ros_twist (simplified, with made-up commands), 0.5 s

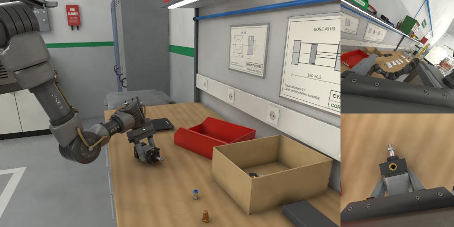R 446 -397 30, -9 -39 -92, -98 21 0, 54. L 399 58 649, -13 -99 -7, -95 11 30, 110. Camera -318 -935 506, 83 47 -31, 49 -87 -2

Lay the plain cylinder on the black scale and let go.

right_twist: {linear: {x: 0.039, y: 0.019, z: 0.059}, angular: {x: 0.00, y: 0.00, z: 0.53}}
right_gripper: {position: 0.044}
left_twist: {linear: {x: 0.000, y: 0.000, z: 0.000}, angular: {x: 0.00, y: 0.00, z: 0.00}}
left_gripper: {position: 0.110}
